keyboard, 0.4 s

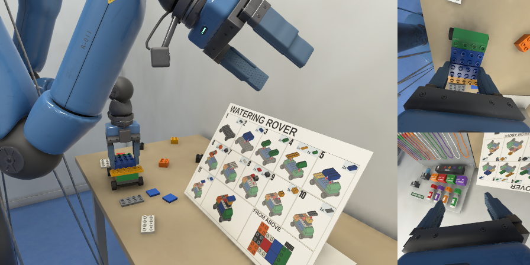R 107 39 399, 81 58 -3, -27 44 86, 94. L -218 376 816, 0 100 0, 92 0 40, 62. Base. Camera 449, 1 32 95, 100 -3 0

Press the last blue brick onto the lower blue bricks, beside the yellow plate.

L> f10 x10
